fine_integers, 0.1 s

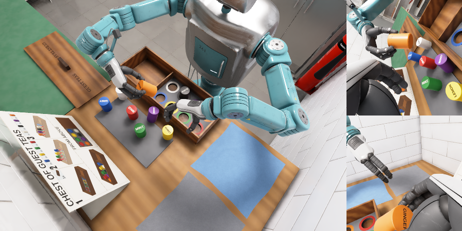R 581 -29 239, -56 50 -66, 69 72 -4, 40, tips 15 19 124, 21 73 125, 4 74 125. L 592 169 225, 40 -3 -91, -15 98 -10, 65, tips 15 -7 124, 21 -87 125, 4 -87 125. Base. Camera 818 319 844, -34 -27 -90, -67 74 3
58050,-2875,23938,-8900,-21440,-3479,4003,1477,1879,12433,2129,7319,12548,376,7443,12522,59227,16919,22499,-2306,27190,-895,6539,1525,-654,12436,2122,-8706,12533,406,-8679,12514,0,0,0

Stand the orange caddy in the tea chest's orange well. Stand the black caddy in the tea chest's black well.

58084,-2959,23938,-8901,-21431,-3486,2513,1777,3479,12133,2079,6232,12345,397,6888,12398,60263,17873,21947,-3642,27921,-712,6509,1531,-655,12437,2114,-8651,12531,407,-8700,12516,15,-9,0
